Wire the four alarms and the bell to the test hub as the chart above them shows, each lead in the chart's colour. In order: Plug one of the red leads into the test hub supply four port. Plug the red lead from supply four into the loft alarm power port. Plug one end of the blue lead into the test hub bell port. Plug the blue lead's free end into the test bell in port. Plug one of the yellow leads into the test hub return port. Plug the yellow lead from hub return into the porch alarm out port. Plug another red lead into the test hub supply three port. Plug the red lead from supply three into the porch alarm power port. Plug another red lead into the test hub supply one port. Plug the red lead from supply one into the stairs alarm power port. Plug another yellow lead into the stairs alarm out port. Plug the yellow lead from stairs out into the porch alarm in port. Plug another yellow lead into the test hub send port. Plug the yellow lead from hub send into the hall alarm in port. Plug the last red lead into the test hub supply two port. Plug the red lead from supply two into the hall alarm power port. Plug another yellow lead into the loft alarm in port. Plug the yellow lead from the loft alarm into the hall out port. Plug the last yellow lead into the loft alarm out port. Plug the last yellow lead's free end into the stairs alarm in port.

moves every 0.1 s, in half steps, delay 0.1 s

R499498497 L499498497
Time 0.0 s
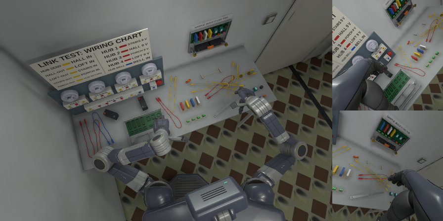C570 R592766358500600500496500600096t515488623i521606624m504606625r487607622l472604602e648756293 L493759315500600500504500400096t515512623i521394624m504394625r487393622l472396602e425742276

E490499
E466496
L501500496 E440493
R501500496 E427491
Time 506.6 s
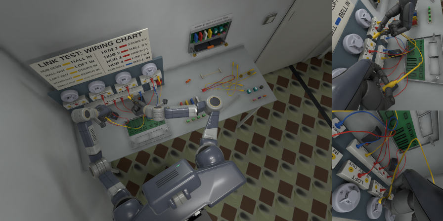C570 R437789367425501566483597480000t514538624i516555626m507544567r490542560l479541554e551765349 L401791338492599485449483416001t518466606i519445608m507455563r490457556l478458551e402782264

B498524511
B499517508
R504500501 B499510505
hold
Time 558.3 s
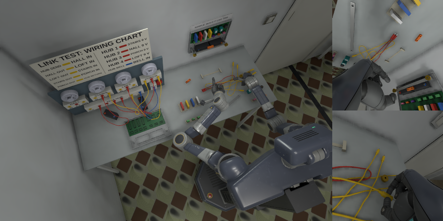C570 R636854441501600505521495598000t518536605i518556608m506544565r490541558l478541553e667820343 L568800410490500600474404498016t515475624i516432625m506457574r490460566l478461559e518793308

R499416502520470497500
R497420503520474497500m500502499r500501499l500501499
R492424503519480501500
R490426505516484502500
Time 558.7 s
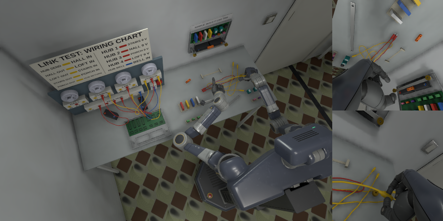C570 R635838442500598518503482598000t518536605i518556608m506544563r490541557l478541551e670820342 L568800410490500600474404498016t515475624i516432625m506457574r490460566l478461559e517793308

R489426507515488501500r499501499
R489428507515488501500
R487428506515488501500
R490428505515490501500
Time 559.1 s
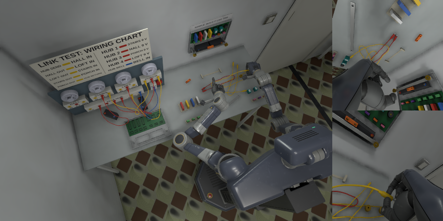C570 R632820445497595531491469595000t518536605i519556608m506545563r490543556l478542551e671818346 L568800410490500600474404498016t515475624i516432625m506457574r490460566l478461559e518793308

R490428505514490503500
R490430505514488503500
R488432504515490501500e510480525
R488434504512490502500e508480524
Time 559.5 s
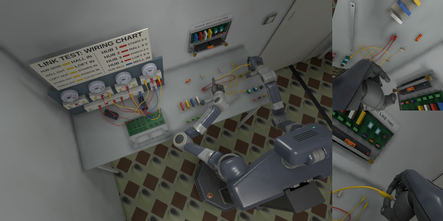C570 R629805446492591540484459590000t518536605i519556608m506545563r489543556l478542551e673815350 L568800410490500600474404498016t515475624i516432625m506457574r490460566l478461559e518793308

R490438503511492504500e502480522
R489440502511492504500
R489442502512492502500
R489442502512492502500
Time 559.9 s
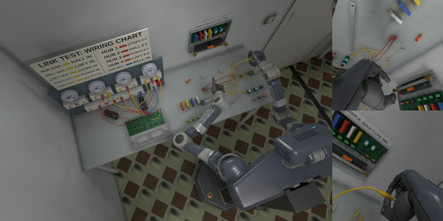C570 R627791448488587548479451585000t518536605i519556608m506545563r489543556l478542551e673811355 L568800410490500600474404498016t515475624i516432625m506457574r490460566l478461559e518793308

R489442502511492504500
R489442502511492504500
R489440502512492502500
R489442500511492504500
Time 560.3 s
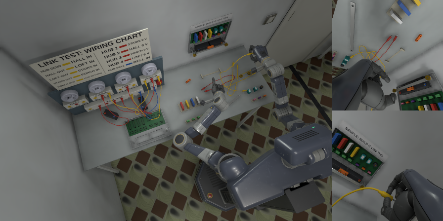C570 R624780449483583553476444579000t518536605i519556608m506545563r489543556l478542551e673808358 L568800410490500600474404498016t515475624i516432625m506457574r490460566l478461559e518793308

R489444500511494504500
R491448501509494504500
R493460502507494503500
R496474500506496502500
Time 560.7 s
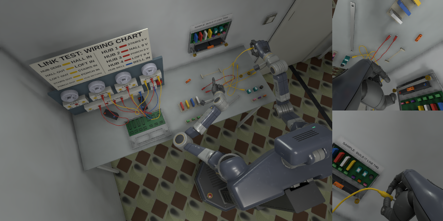C570 R622768450478578558473438573000t518536605i519556608m506545563r489543556l478542551e673803362 L568800410490500600474404498016t515475624i516432625m506457574r490460566l478461559e518793308

R499488497
hold
hold
hold
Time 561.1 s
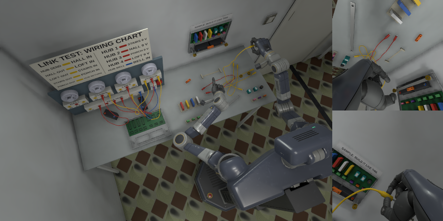C570 R621764451477577560473436572000t518536605i519556608m506545563r489543556l478542551e673802363 L568800410490500600474404498016t515475624i516432625m506457574r490460566l478461559e518793308

hold
hold
R499490497502500501500
R496482499
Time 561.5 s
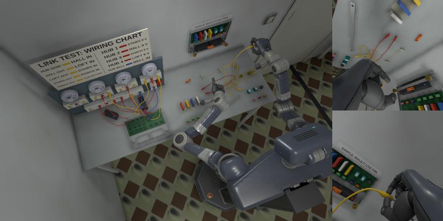C570 R621764451477576560473436571000t518536605i519556608m506545563r489543556l478542551e672802363 L568800410490500600474404498016t515475624i516432625m506457574r490460566l478461559e518793308

R494470498504498501500
R493460497506498502500
R493452497507498503500
R492450499507498503500e500476517
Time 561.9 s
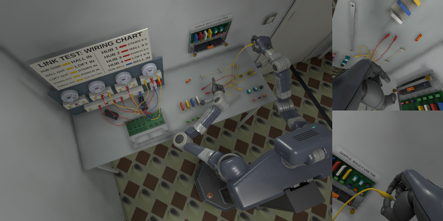C570 R620757451475574562473433569000t518536605i519556608m506545563r489543556l478542551e671798366 L568800410490500600474404498016t515475624i516432625m506457574r490460566l478461559e518793308

R492450499507498503500e500474517
R492450499507500503500e496476516
R493450497507498503500
R493450497507498503500
